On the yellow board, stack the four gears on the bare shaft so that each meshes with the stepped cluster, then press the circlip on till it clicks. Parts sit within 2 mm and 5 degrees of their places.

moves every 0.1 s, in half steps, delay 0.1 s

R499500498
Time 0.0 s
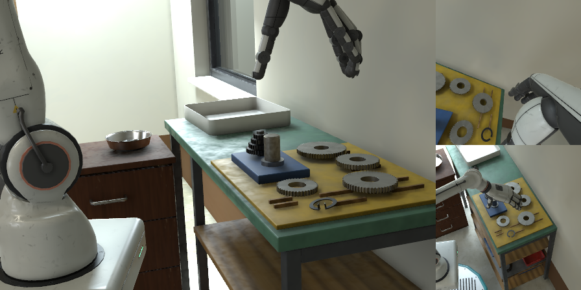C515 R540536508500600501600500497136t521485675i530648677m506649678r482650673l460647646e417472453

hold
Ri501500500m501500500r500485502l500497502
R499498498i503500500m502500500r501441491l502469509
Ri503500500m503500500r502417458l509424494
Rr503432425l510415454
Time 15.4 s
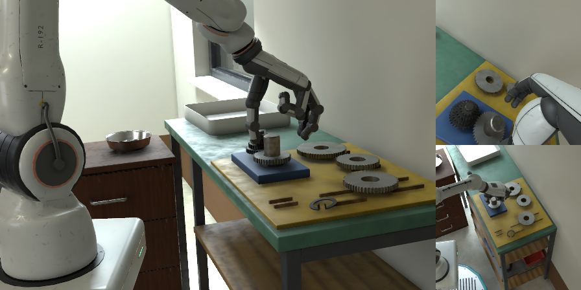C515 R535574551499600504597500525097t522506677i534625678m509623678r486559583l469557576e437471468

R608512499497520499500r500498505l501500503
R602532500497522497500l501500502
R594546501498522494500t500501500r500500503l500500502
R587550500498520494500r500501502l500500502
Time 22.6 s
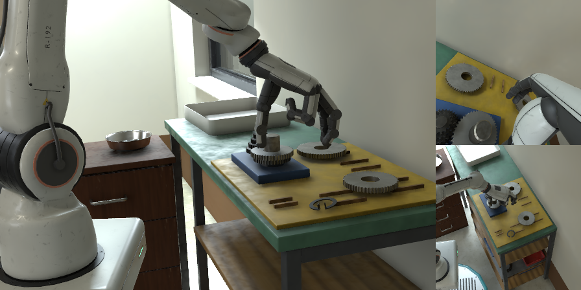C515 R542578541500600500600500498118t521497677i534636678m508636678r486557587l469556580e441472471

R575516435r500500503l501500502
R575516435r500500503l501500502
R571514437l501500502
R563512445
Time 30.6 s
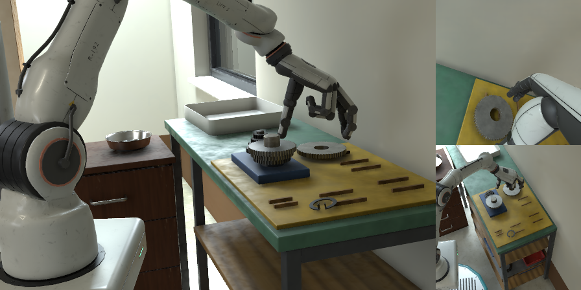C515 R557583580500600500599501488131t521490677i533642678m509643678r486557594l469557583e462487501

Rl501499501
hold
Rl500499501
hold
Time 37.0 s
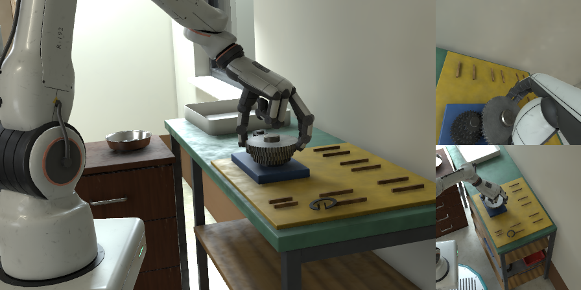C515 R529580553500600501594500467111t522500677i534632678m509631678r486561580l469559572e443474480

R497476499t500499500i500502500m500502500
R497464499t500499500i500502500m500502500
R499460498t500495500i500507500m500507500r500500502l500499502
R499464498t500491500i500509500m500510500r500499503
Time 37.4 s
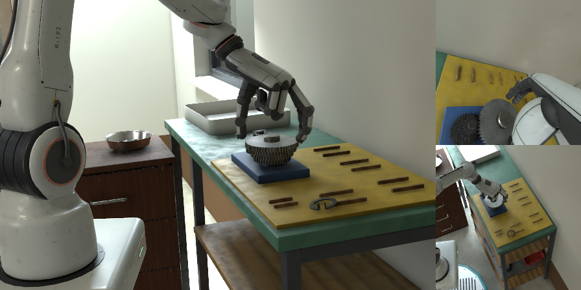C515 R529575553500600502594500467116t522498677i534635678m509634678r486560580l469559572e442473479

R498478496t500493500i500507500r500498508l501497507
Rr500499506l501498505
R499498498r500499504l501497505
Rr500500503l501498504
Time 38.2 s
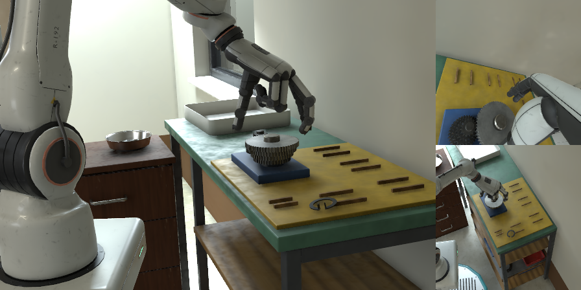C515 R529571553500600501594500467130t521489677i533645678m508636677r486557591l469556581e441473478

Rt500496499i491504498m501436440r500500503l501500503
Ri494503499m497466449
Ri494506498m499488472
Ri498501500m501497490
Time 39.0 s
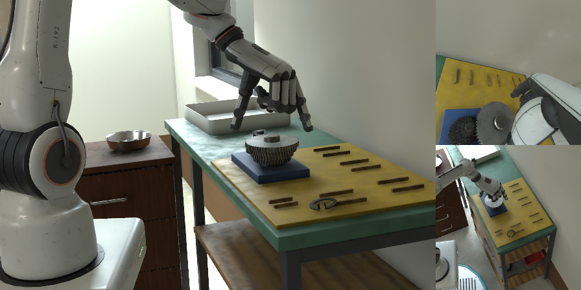C515 R529571553500600501594500466098t521485675i521648677m508562606r486557594l470556584e441473478

R504506474499506498500t500513501i500489501
R506508469499508498500i500491499
R508510462498510496500i500492499
R510512457498512496500i500490500
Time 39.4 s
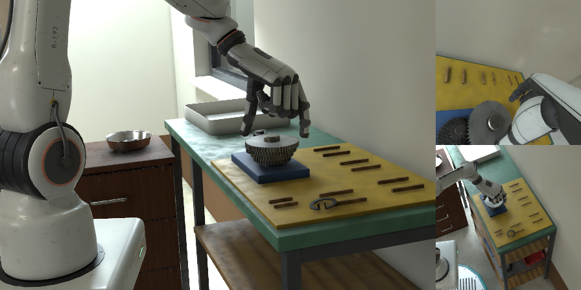C515 R530573547501600501592499462074t522501679i522631678m508562606r486557594l470556584e441473477

R509516450498514496500t500502498i500488500
R511516450498514496500t500508499i500488500
R510518448498514496500t500510500i500489497
R510522448498514496500t499513500i500488487
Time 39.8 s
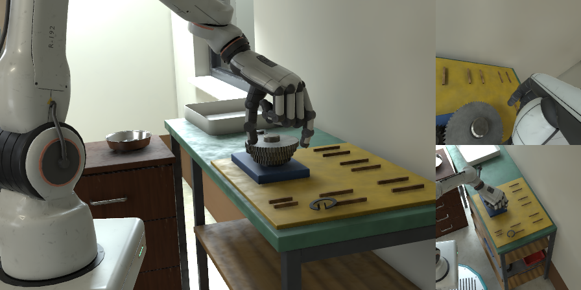C515 R533576537504600501588497452067t523501676i522616678m508562606r486557594l470556584e440472474

R512528442496514495500t498515501i500493491
R513534440492514492500i500496491
R513540440490514491500t496516501i500498494
R513546438489514490500t494516501
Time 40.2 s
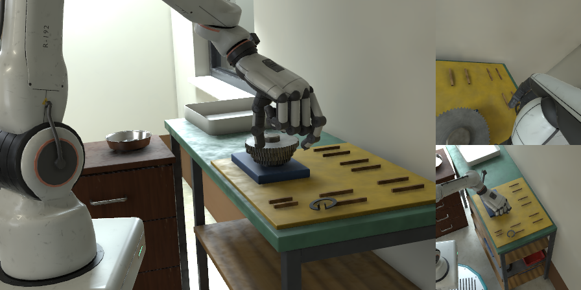C515 R535577527504600504582499443065t528498676i522605666m508562606r486557594l470556584e439472471

R512542442488514488500t497510500
R511516450492514491500t500507499
R511516450494514492500t500510493
R510518448495514493500t500509490
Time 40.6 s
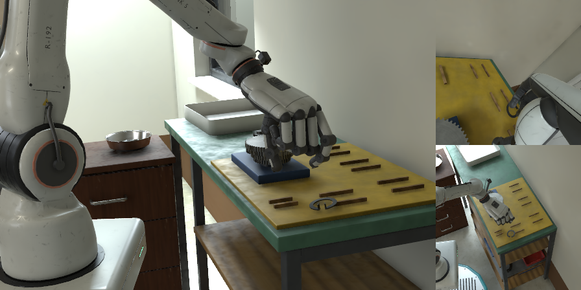C515 R538585514508600498575493435044t522518676i522604662m508562606r486557594l470556584e441472472

R509516450496514495500t499506491
R509514455498512496500t500504490
R509512459498510496500t500502499i500498499m500500499r500500499
R507510466498510496500t501503502i501495499m500500496r500500496l500500498
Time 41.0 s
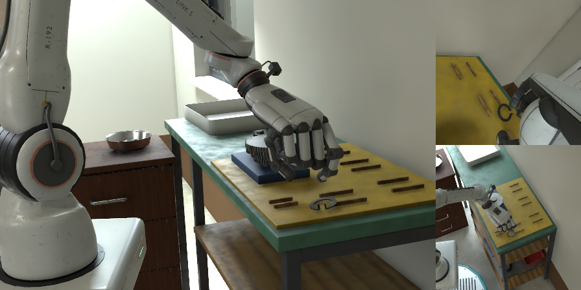C515 R540588505511599496569490428034t521527665i522604662m508562606r486557594l470556584e442472471

R504508474498508496500t501501497i500501500m501500500r499500500l500500501
R503506481499506498500t501500496m500500501l500500501
R502502488m500500502r500500502
Rt500499498
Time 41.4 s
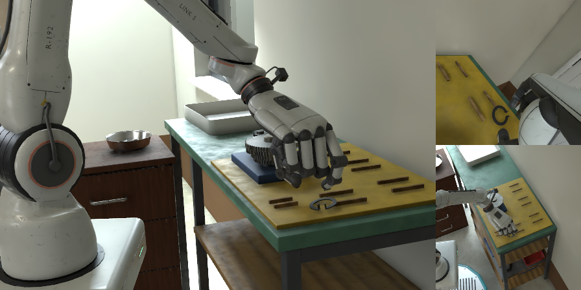C515 R542590499512599495564488424033t523529662i522604662m509562605r486557594l470556585e443472472

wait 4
R499500498
hold
hold
hold
R511508495
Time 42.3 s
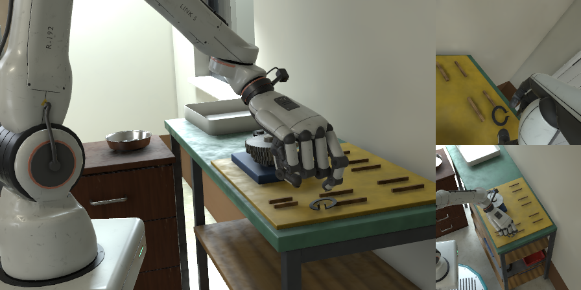C515 R542590499512599494564488424033t522529660i522605662m509562605r486557594l470556585e443472472

R522518491503500503500
R519524489
R511522491
R505522496
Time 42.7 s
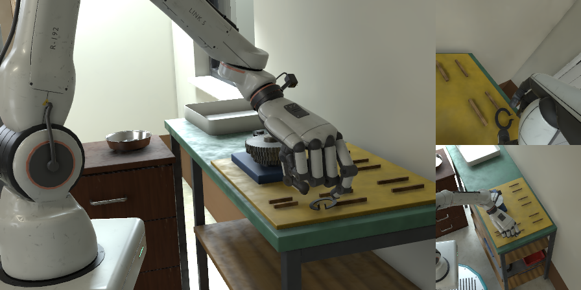C515 R546595498511599496564490424033t522529660i522605662m509562605r486557594l470556585e447473473

R503520497
R499512498
hold
Rt500500501
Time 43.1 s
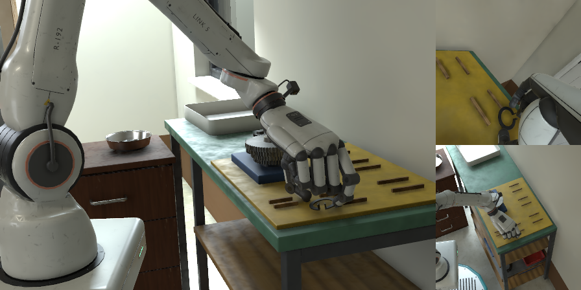C515 R546598498511599496564490424033t522529659i522605662m509562605r486557594l470556585e449474475

R498502496500500500500
Rt501502496i501497495
Rt502508495i502491495
Rt502512495i502488496
Rt501510498i501490499
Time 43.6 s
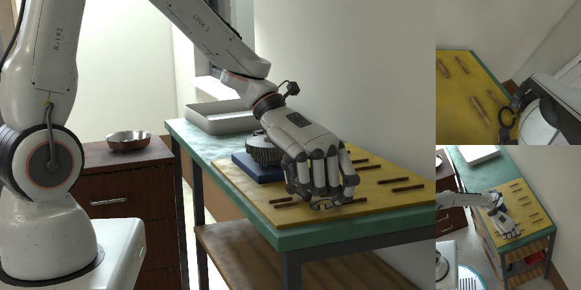C515 R546598497511599496564490424028t523532656i523600657m509562605r486557594l470556585e449474475

hold
Ri501495500
hold
Rt500501500
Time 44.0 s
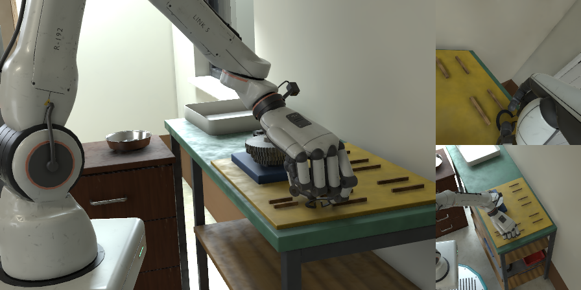C515 R546598497511599496564490424013t524542654i525591657m509562605r486557594l470556585e449474475

Rt500502500
Rt500503500
Rt500500499i500498499r500500499l500500499
Rt500502499i500495498m500500497r500500497l501500497
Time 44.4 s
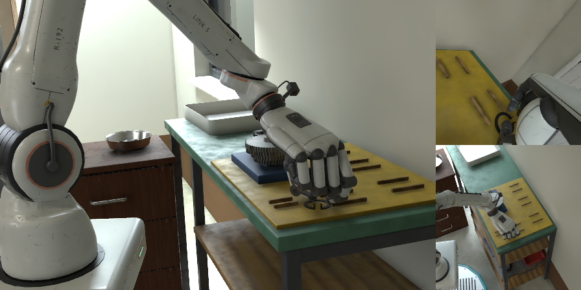C515 R546598497511599496564490424010t524544654i525588657m509562605r486557594l470556585e449474475

Rt500499500i500499500m500501500r500499500l501500500
Rt500502500i500498500m500500499r499500500l501500500
R499496498t500501501i500502501m500500502r500500502l500500502
hold
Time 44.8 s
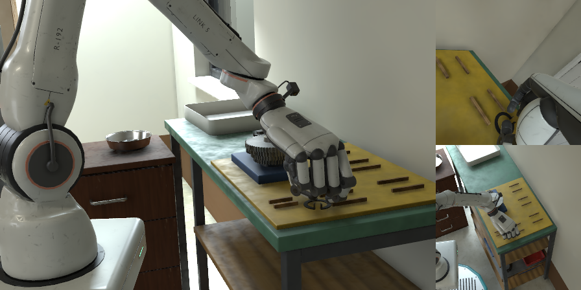C515 R546598497511599496564490424008t524545654i525586656m509562604r486557593l470556584e449474475

R500494500
R498486501
R497476503
R496474511501500502500
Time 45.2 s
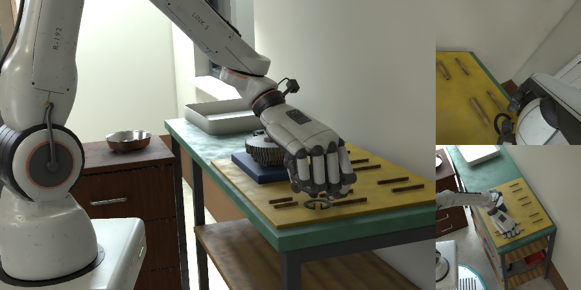C515 R546596498511599496564490424008t525545655i525588657m509562605r486557594l470556585e448474474

R492474523
R486470543500498504500
R481464563499496507500
R477460577499494509500
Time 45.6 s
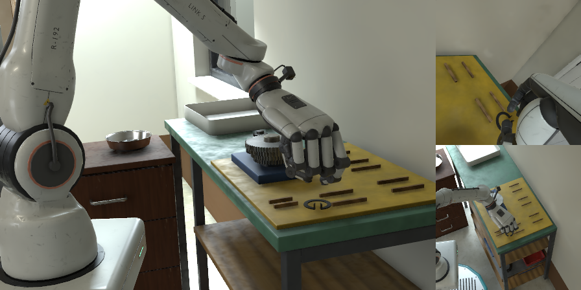C515 R544590505509600496565491425008t525546655i525588657m509562605r486557594l470556585e446473474

R473458584500494511500
R472456586500496511500
R474458587500496511500
R473464590502494510500
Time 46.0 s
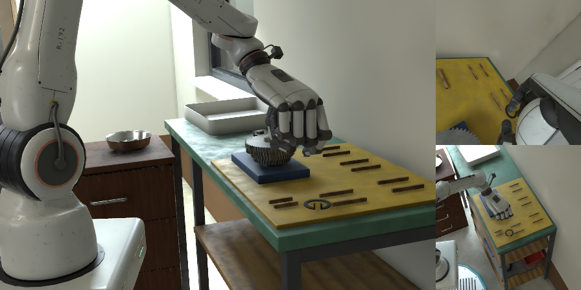C515 R538581523502600495568495427008t525546655i525588657m509562605r486557594l470556585e447474478

R471472591502494510500
R471482591500494511500
R475494583499496509500
R479500568501496508500
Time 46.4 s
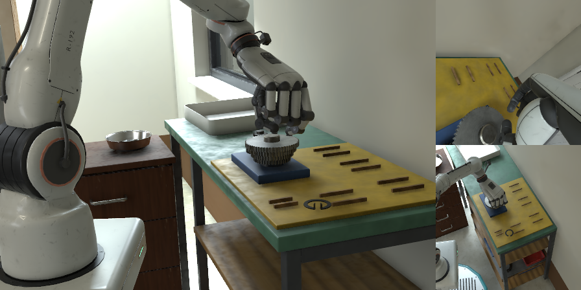C515 R532575543495600495571500430008t525546655i525588657m509562605r486557594l470556585e449477487

R484502548
R492500523
R496498506
R499498498
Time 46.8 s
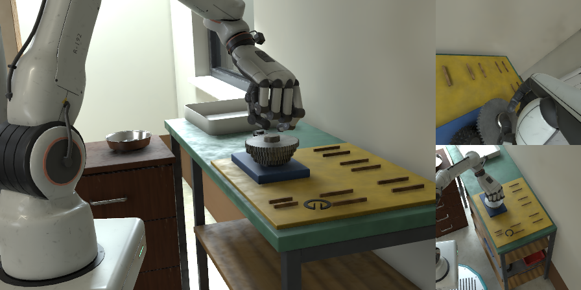C515 R529576553493600495572501431008t525546655i525588657m509562605r486557594l470556585e451480494

hold
R499496498
R499480498
R499462498
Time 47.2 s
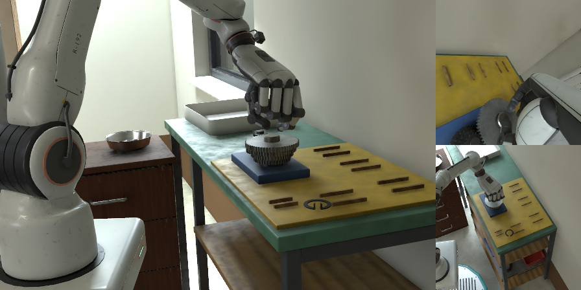C515 R529575552493600495572502431008t525546655i525588657m509562605r486557594l470556585e451480493

R499442498
R499432498
R499438498
R499456498
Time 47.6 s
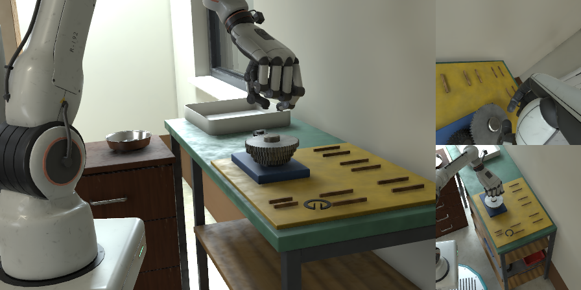C515 R529564553493600496572502431008t525546655i525588657m509562605r486557594l470556585e450478491

R499476498
R499492498
hold
hold
R499486498
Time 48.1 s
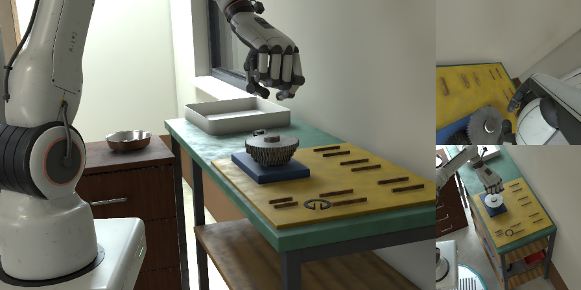C515 R529558552493600495572502431008t525546655i525588657m509562605r486557594l470556585e449478490

R500470500
R500454500
R500448500
R499454498
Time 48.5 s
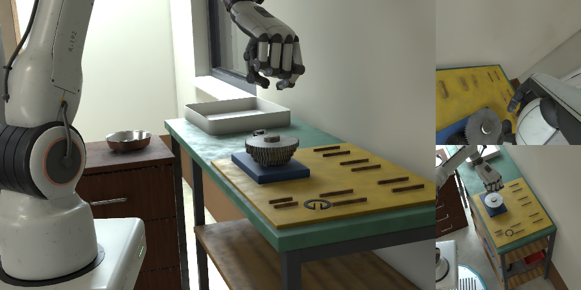C515 R529551553493600495572502431008t525546655i525588657m509562605r486557594l470556585e449478490

R499466498
R499482498
hold
hold
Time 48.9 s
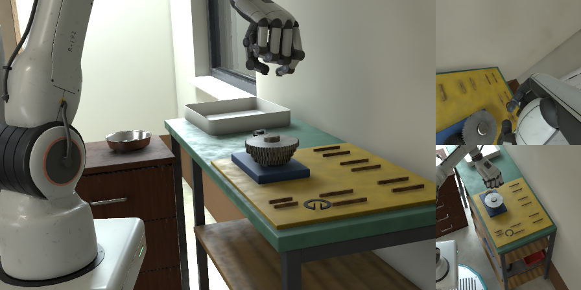C515 R529545553493600495572502431008t525546655i525588657m509562605r486557594l470556585e449478490

R503514481t500497500i499503500
R508530462502500499500t499492500i498508500
R512546441t499486502i498513500
R512556427503500497500t497487506i498513505
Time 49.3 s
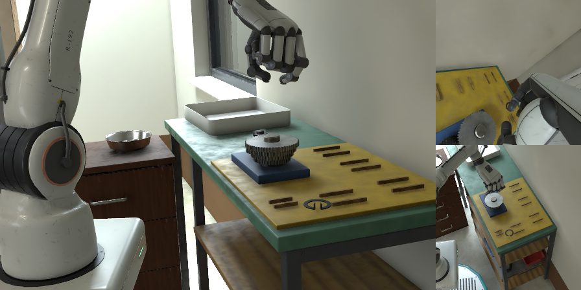C515 R530550548493600496573503431016t524540655i524593657m509562605r486557594l470556585e448477487

R515566419502500495500i498508505
R516566417502500495500
R516568415t499499501
R515568418502500495500t501500500
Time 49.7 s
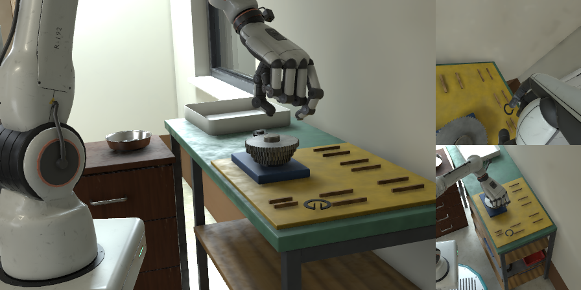C515 R534565530495600498573502431032t521529661i522604662m509562605r486557594l470556585e444474478

R515568418
R515566418500500496500
R515566418502502495500
R514564422
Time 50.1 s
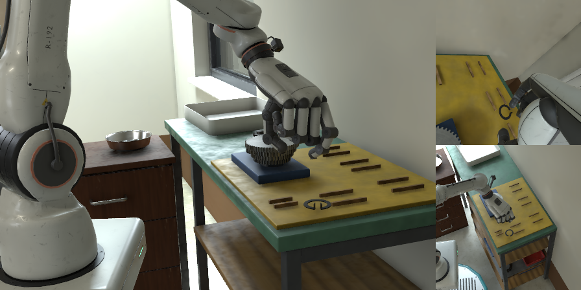C515 R538581513497600499573501431032t523529660i522604662m509562605r486557594l470556585e442472472

R512552436500500496500
R509534455
R504516474
hold
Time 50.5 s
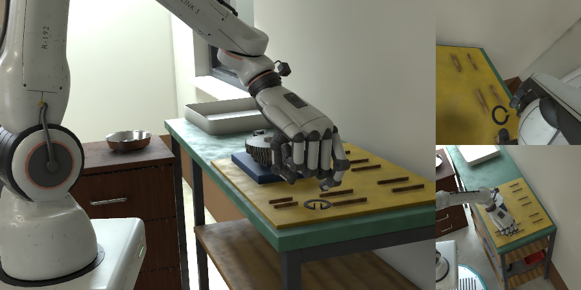C515 R540591501499600500573501431032t522529660i522604662m509562605r486557594l470556585e442472469

hold
hold
R506506498500506500500
R511514495502510499500
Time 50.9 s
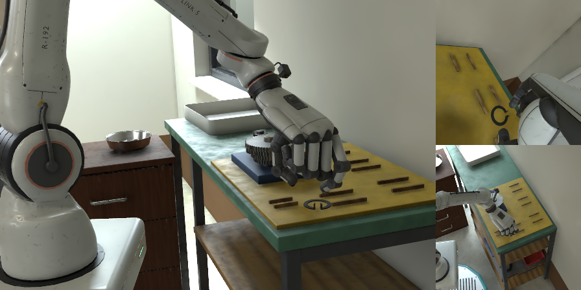C515 R541591500500600500572500431032t522529660i522604662m509562605r486557594l470556585e442472469

R513520494501512497500
R513520494499514498500
R508520494
R505518496500504500500
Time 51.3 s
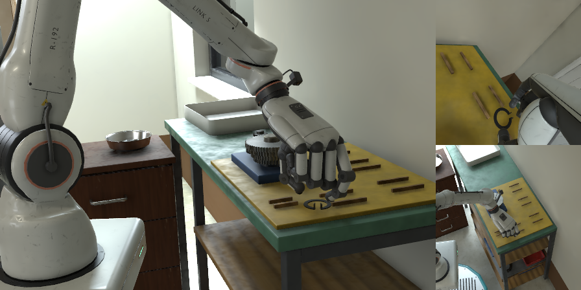C515 R544596500500600500565500424032t523529660i522604662m509562605r486557594l470556585e447473473

R501518497
R499518498
R497512499
hold
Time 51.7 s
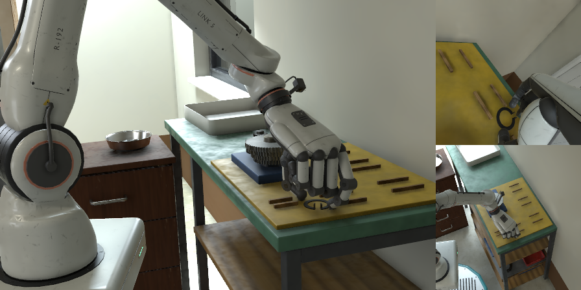C515 R544599499500600500565500424032t522529660i522604661m509562605r486557594l470556585e450474475

hold
Rt501502496i501497495
Rt502508495i502492495
Rt502512496i502488497
Ri501490499
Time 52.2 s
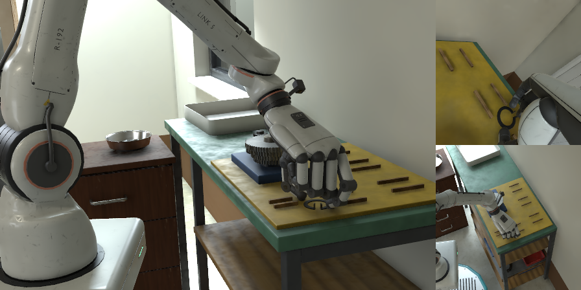C515 R544600500500600500565500424028t523532656i523600657m509562605r486557594l470556585e450474475

Rt499497503i500499500
R499502498t499500501i501497497m500500498r500500498l500500498
Rt499503500i501495497m500499495r500500496l501500496
Rt499504500r500500496
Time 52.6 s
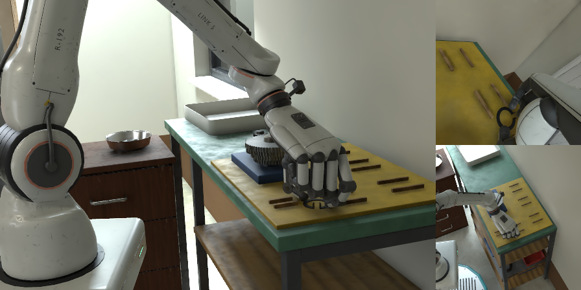C515 R544600500500600500565500424025t524533657i524597657m509562605r486557594l470556585e451474475

Rt500504499i501494499m500500495r500500496l501501496
R497500499t500505498i501494498m500500495r500500496l501501496
R497498499r500500496
R499494498m500500496r500501496l500501497
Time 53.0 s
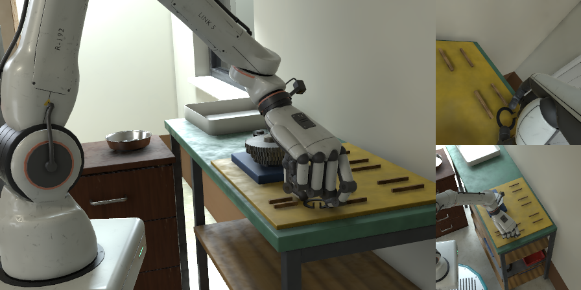C515 R544600500500600500565500424025t524533657i524597657m509561598r486557588l470557579e451474475

R499490498i501494498m500500496r499501496l500501497
R498482501t500506498m500500496r499501496l500501497
R497476508m500501496r499501496l500501497
R492470521500498500500
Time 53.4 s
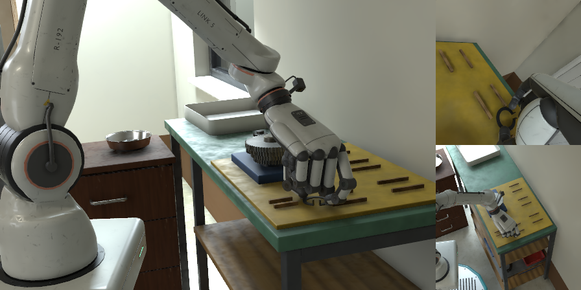C515 R544598500500600500565500424025t524533657i524597656m509561593r486558583l470558575e449474474

R488468538m500502498r500502498l500501498
R482460560500496500500
R477454577502494499500
R473448588503494501500m500501499r499502499
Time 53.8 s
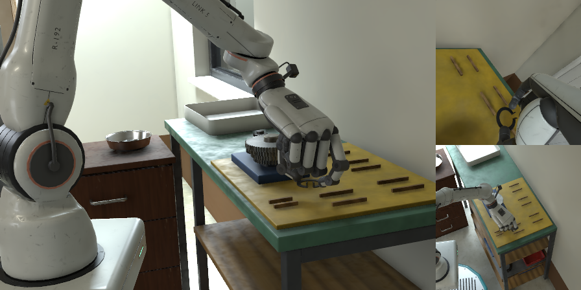C515 R542591508501600500566500425026t524533657i524597656m509563590r486559580l469559572e447473475

R471448591501494502500
R470452593501494502500
R471460595503494501500
R472472597503494501500
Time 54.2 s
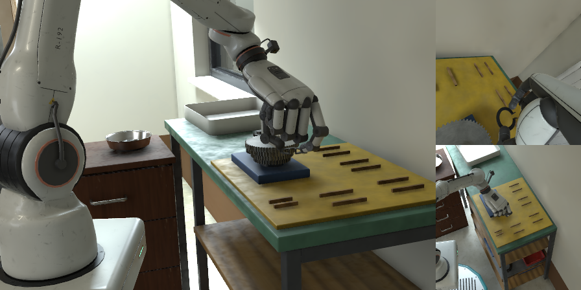C515 R536579529501600500569500428026t524533657i524597656m509564589r485561579l469560572e446474479

R472486592
R476496576503496503500
R482500555503496503500
R490502526
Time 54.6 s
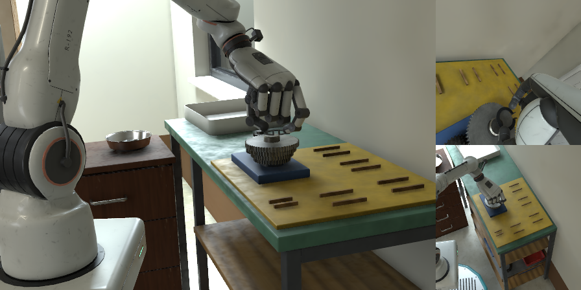C515 R530576549500600501572500430026t524533657i524597656m509564589r485561579l469560572e448477487

hold
hold
R501498497
R501498497503500501500
